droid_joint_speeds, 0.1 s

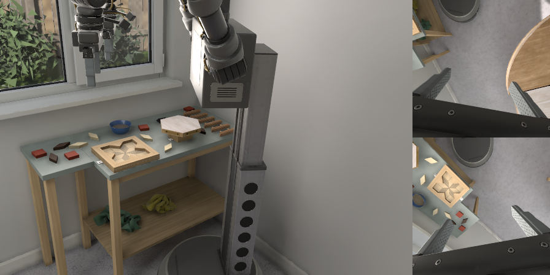R joints 152 -9 -134 96 -25 56 -156, 457 14 573, 0 0 -100, 0 100 0, 110. L joints -25 143 36 99 -80 45 131, 466 404 603, 0 0 -100, 0 100 0, 110. Torso joints 894. Base. Camera 337 1384 892, -17 -89 -43, -99 16 6

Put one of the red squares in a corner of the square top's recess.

[0.00, 0.03, -0.01, 0.03, -0.01, -0.02, 0.02, 0.00, -0.01, 0.01, 0.01, 0.00, 0.01, 0.00, 0.02, 0.00, 0.000, 0.000, 0.000, 0.00]
